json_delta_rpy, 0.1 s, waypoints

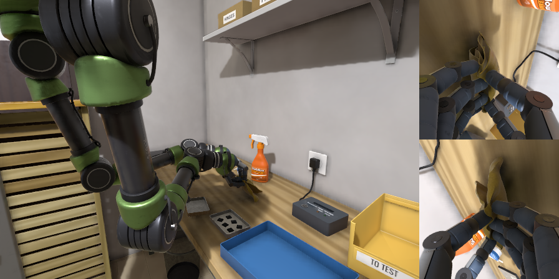R 622 -86 881, 66 -22 -72, -57 47 -67, 0, tips 0 -6 144, 12 12 145, -12 6 147. L 653 -43 881, 45 -52 -72, 59 -43 68, 1, tips 0 5 145, 12 -20 146, -12 -7 148. Camera -73 -571 1237, 70 67 -22, 69 -73 -2

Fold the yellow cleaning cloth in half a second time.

{"right": {"position": {"x": 0.7, "y": 0.2, "z": 4.9}, "rotation": {"roll": 1.0, "pitch": 1.8, "yaw": 0.0}, "grip": 0.01, "thumb": {"thumb_x": 0.0, "thumb_y": 7.9, "thumb_z": -3.8}, "index": {"index_x": 0.0, "index_y": -1.1, "index_z": -0.7}, "middle": {"middle_x": 0.0, "middle_y": -10.3, "middle_z": -4.3}}, "left": {"position": {"x": 0.7, "y": 0.3, "z": 4.8}, "rotation": {"roll": 1.2, "pitch": 2.2, "yaw": 0.0}, "grip": 0.00, "thumb": {"thumb_x": 0.0, "thumb_y": -4.2, "thumb_z": -1.9}, "index": {"index_x": 0.0, "index_y": 0.3, "index_z": 0.0}, "middle": {"middle_x": 0.0, "middle_y": 8.5, "middle_z": -3.2}}}
